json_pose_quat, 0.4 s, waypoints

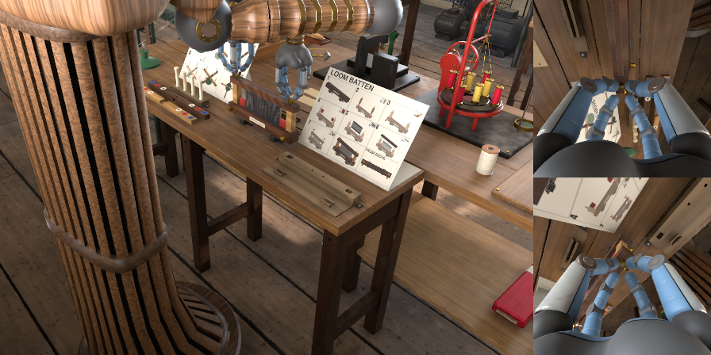R 634 -99 1078, -1 0 -100, -95 33 1, 23, tips 0 -21 179, 22 0 179, 0 21 179, -22 0 179. L 684 207 1076, 0 0 -100, -85 -53 0, 23, tips 0 21 179, 22 0 179, 1 -21 178, -22 0 179. Base. Camera -672 -1019 1821, 64 51 -57, 63 -78 1
{"right": {"position": [0.634, -0.099, 1.078], "rotation": [0.002, 0.580, -0.814, -0.002], "gripper": 0.023, "thumb": [0.000, -0.021, 0.179], "index": [0.022, 0.000, 0.179], "middle": [0.000, 0.021, 0.179], "ring": [-0.022, 0.000, 0.179]}, "left": {"position": [0.684, 0.207, 1.076], "rotation": [0.001, 0.875, -0.484, -0.001], "gripper": 0.023, "thumb": [0.000, 0.021, 0.179], "index": [0.022, 0.000, 0.179], "middle": [0.001, -0.021, 0.178], "ring": [-0.022, 0.000, 0.179]}, "base": [0.000, 0.000, 0.000]}

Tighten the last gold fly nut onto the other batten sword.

{"right": {"position": [0.635, -0.100, 1.071], "rotation": [0.004, 0.831, -0.556, -0.001], "middle": [0.000, 0.022, 0.179]}, "left": {"position": [0.684, 0.207, 1.070], "rotation": [0.001, 0.990, -0.143, -0.002], "index": [0.022, 0.001, 0.178]}}
